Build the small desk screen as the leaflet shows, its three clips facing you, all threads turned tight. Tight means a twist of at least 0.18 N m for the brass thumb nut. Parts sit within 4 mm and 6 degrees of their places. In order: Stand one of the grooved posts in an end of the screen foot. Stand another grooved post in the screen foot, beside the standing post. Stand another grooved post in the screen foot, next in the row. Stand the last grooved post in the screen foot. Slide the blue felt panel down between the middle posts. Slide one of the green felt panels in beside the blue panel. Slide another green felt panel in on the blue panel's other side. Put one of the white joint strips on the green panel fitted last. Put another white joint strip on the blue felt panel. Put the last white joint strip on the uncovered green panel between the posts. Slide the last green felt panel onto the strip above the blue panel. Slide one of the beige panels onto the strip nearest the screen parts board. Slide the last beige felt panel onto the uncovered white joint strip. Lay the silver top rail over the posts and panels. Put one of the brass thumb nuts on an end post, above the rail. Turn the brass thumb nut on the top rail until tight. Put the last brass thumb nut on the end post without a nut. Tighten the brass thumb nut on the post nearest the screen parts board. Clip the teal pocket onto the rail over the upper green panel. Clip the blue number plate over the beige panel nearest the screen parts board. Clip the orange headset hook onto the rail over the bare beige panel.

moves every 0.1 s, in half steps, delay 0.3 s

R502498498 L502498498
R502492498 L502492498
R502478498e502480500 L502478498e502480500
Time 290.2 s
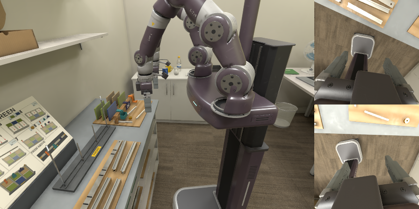C527 R491600514499600501492499600094e519481496 L484593429500600500493500600094e521482406

R504462498e500464500 L504462498e500464500
R504452498e500454500 L504454498e500454500
R504454498e502456500 L504454498e500456500
R502460498e496460502 L502460498e498460502
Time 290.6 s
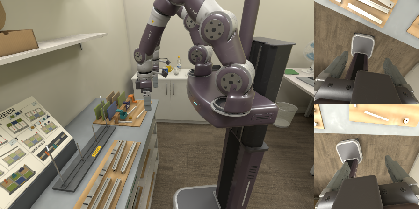C527 R491595514499600500493499600094e519477496 L484589429500600500493500600094e521478406

R502476498e494474502 L502478496e496476502
hold
hold
hold
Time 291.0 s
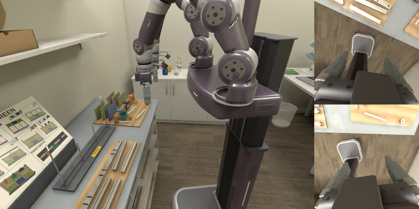C527 R491588514499600500493499600094e519470496 L484581429500600500493500600094e521471406

hold
hold
L504498498 B500500498
B500501494
B501502487
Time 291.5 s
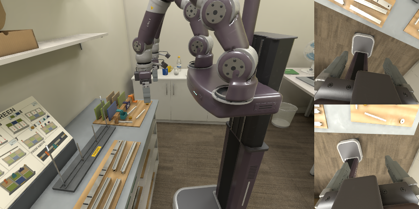C527 R491588514499600500493500600094e519469497 L484581429500600500493500600094e521470406

B501502480
B501503474
B501504468
B502505462
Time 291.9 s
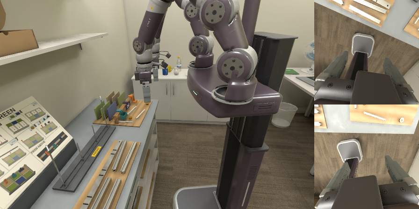C527 R492588515499600500494500600094e520469497 L484581430500600500495500600094e520470407

B502505456
L502498498 B502505450
B502506445
B503507440
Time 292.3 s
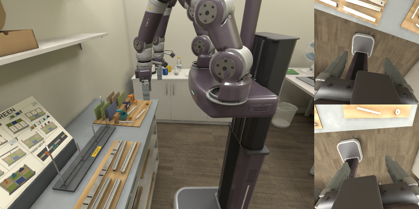C527 R500588520499600500503500600094e526469500 L484581436500600500504500600094e518470410

B503508435
B503508431
B504508427
B504509425
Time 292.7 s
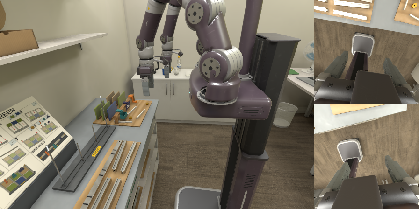C527 R517588529500600500522500598094e540469505 L485581450500600499522501598094e514470418

B504509421
B504509417
B504509417
B504510415
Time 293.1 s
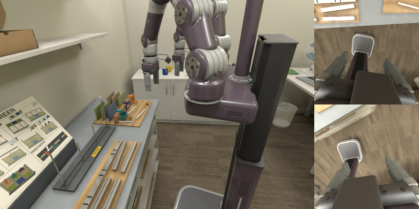C527 R538588535500600501543500591094e556469506 L490581464500600499543501590094e511470428

B504510413
B504510414
B504510413
B504510414
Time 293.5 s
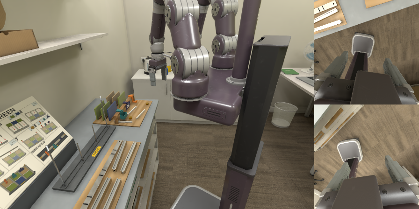C527 R564588536500600501564500577094e574469503 L500581479500600499564501577094e511470439

B504510415
B504510417
B504509418
B504509419
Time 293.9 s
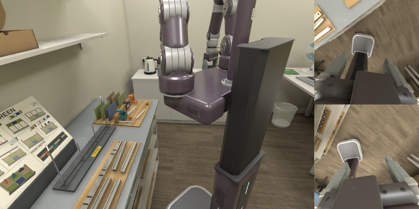C527 R587588531500600501579500561094e587469498 L511581490500600499580501561094e513470447

B504509423
B504509425
B503508431
B503507434
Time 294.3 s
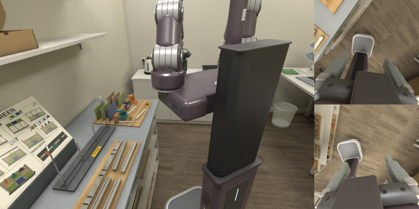C527 R612588519500600501593500537094e605469485 L528581500500600499593501537094e518470459

B503507438
B503507442
B502506449
B502505455
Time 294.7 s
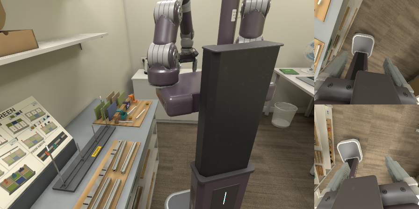C527 R626588507500600501598500520094e612469477 L540581503500600499598500520094e523470464

B502504460
B502504466
B501503473
B501503479
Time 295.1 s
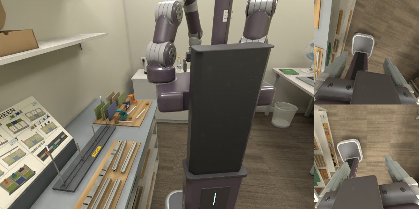C527 R637588494500600501600500503094e619469466 L552581505500600500600500503094e529470469

B501502485
B500501492
B498503497
B493514500
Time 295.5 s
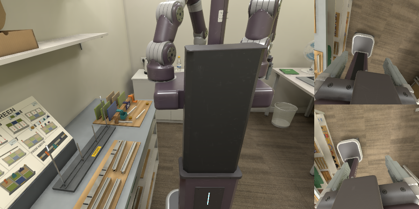C527 R642588487500600501600500495094e621469462 L558581505499600500600501495094e531470471

B486528501
B482537501
B482536501
B487527500
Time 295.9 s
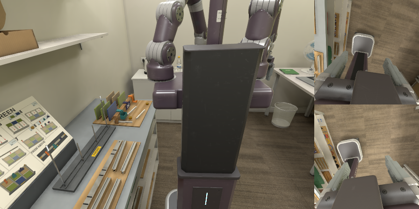C527 R641588486500600500600500494094e619469460 L557581504499600499600501494094e529470470

hold
hold
hold
hold
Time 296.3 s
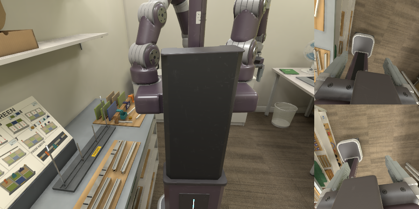C527 R622586479502600501600499495094e604468454 L539580497501600500600499494094e514469464

hold
hold
hold
hold
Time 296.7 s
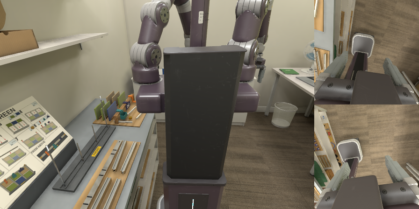C527 R627589480500600500600500494094e604469454 L543581498499600499600501494094e514470464

hold
hold
L498500498
L481502487498498502500
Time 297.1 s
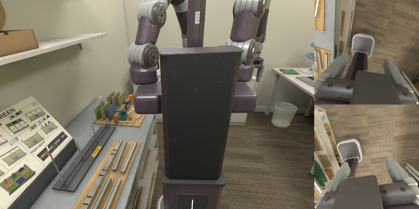C527 R624587479501600501600499494094e604469454 L541581497500600500600500494094e514470464

L465510476496494504500
L446524471494482504500
L428538468494468504500
L412550467492458508500
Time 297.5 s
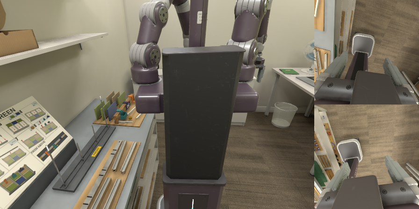C527 R625588480500600500600500494094e604469454 L540581497499600499600501495094e514470464

L402562464487452513500
L397572458481448515500
L401578454475448517500
L405576443467452516500
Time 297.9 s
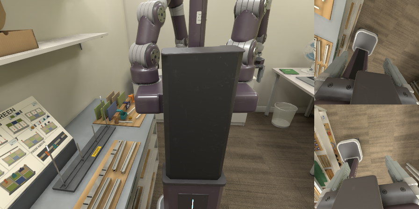C527 R625588479500600501600500494094e604469454 L526589491496600494599505515094e511471467

L406568433459456512500
L409558421454460509500
L415554411452462505500
L426552402454458503500
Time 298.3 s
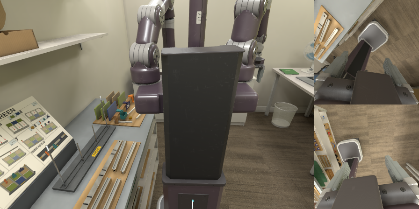C527 R625588480500600501600500494094e604469454 L504607479491594468583525550094e503487487

L443546407460458502500
Re500500500 L464528438476472501500e430564530
Re500500498 Le471524522
L500500496
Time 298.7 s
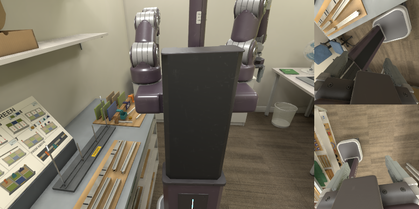C527 R625588480500600501600500494094e604469454 L489617463501580440568543560094e488502498

L502500498500500502460
L496516472496480504460
Re500500498 L487540441492452506460e404564508
L478562429499430512478e359582490
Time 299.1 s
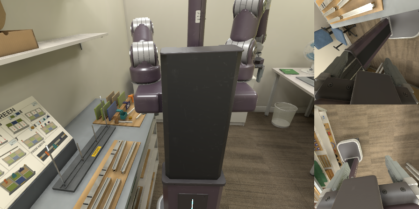C527 R625588480501600500600499494094e604469454 L484621456509573433560550563094e479510502

Re502500504 L472574439509420524500e409548483
Re504498504 L470564458514432529500e369558443
Re502498502 L464546470514448527500e381544455
Re500502498 L463534476510462527500e406536465
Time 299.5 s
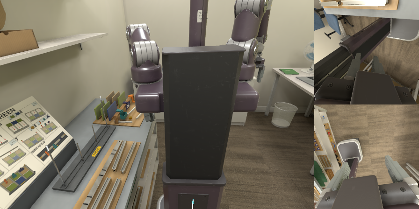C527 R625588480500600501600500494094e604469454 L483629446526572436536555576032e462521502

L461530480508470528500
L455532477506468530500
L433538458503458544500
L414544433499446558500
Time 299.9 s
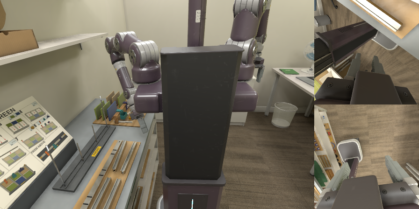C527 R625587479501600501600500494094e604469454 L475641439532584456487550586032e434533490

L414534405492446563500
L429520386481452561500
L449504375475460558500
L462494370469464554500
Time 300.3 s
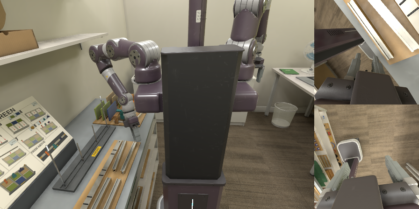C527 R625588480500600500600500494094e604469454 L463648431520591465451540577032e419539474

L474490369467464550500
L479490375467464546500
L484492397472466538500
L488494423478472529500
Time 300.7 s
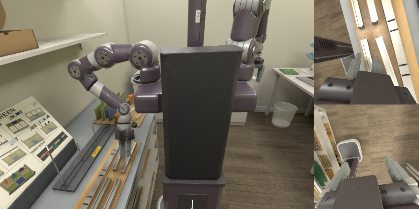C527 R625587479501600501600499494094e604469454 L450651402494586450414521547032e408551431

L489496445481480523500
L490496461485484517500
L493496478493492510500
L496498492496498504500
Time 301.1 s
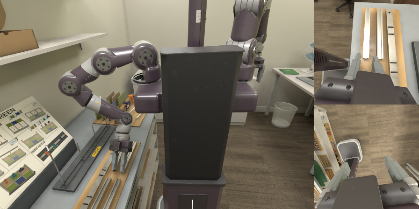C527 R625587479501600501600499494094e604469454 L448650382488574433403505523032e412555410

hold
hold
L497508482
L496520462502500500500
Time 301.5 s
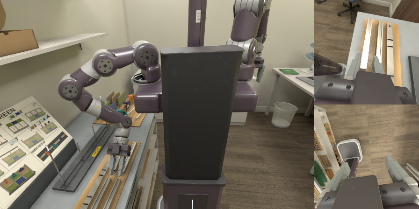C527 R625587479501600501600499494094e604469454 L446649377487569429401500517032e413556407

L495532448
L495542448
L496544468
L499538490500498500500
